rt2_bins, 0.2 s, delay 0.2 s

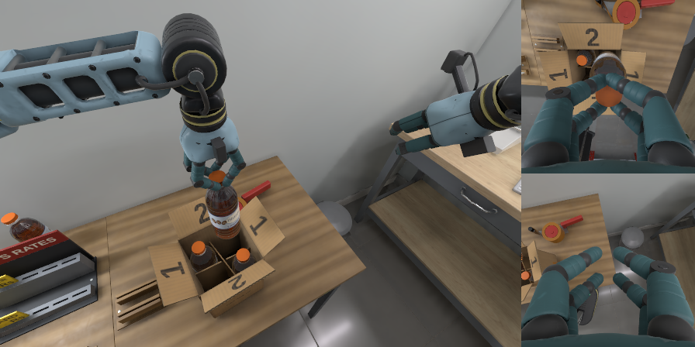R 460 -266 479, 55 15 -82, 26 -97 0, 12, tips 19 -14 131, 19 14 131, -19 14 131, -19 -14 131. L 417 80 425, 7 4 -100, 50 -86 1, 0, tips 21 4 128, 19 -7 130, -19 -8 129, -19 10 130. Base. Head 0 48. Camera 133 -1 750, 67 0 -74, 0 -100 0

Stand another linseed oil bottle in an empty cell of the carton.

0 128 128 128 128 128 128 228 128 128 128 128 128 128 128 128 128 128 128 128 128 128 103 128 128 128 255 128 128 128 128 128 128 128 128 128 128 128 128 128 128 128 128 128
